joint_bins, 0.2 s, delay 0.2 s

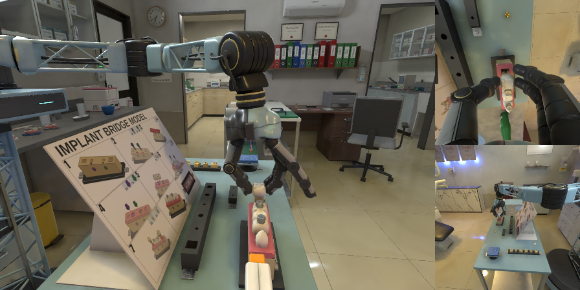R joints -37 91 -89 79 95 83 -41, 893 -2 987, 13 0 -99, 99 0 13, 25, tips 0 -26 176, 30 19 177, 0 23 179, -30 103 172. Torso joints 644. Camera 916 -481 1224, -23 93 -29, 97 23 -1

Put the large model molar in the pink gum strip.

128 132 126 128 132 129 128 17 128 129 128 128 128 128 128 127 128 128 125 129 130
